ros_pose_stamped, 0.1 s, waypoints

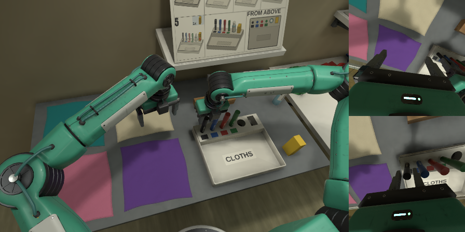R 555 -176 932, 8 -1 -100, -18 -98 0, 33. L 591 10 1008, 0 0 -100, 0 -100 0, 110. Base. Camera 220 166 1601, 49 -29 -82, -43 -90 6
right_pose: {position: {x: 0.5553, y: -0.1755, z: 0.9319}, orientation: {x: 0.995, y: -0.089, z: 0.040, w: 0.003}}
right_gripper: {position: 0.0330}
left_pose: {position: {x: 0.5912, y: 0.0103, z: 1.0079}, orientation: {x: -1.000, y: 0.000, z: 0.001, w: 0.001}}
left_gripper: {position: 0.1100}
base: {forward: 0.0000, left: 0.0000, turn_left: 0.000}

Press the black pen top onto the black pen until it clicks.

right_pose: {position: {x: 0.5548, y: -0.1759, z: 0.9323}, orientation: {x: 0.995, y: -0.089, z: 0.036, w: 0.002}}
left_pose: {position: {x: 0.5914, y: 0.0100, z: 1.0077}, orientation: {x: -1.000, y: 0.000, z: 0.001, w: 0.000}}
base: {forward: -0.0003, left: 0.0000, turn_left: 0.000}
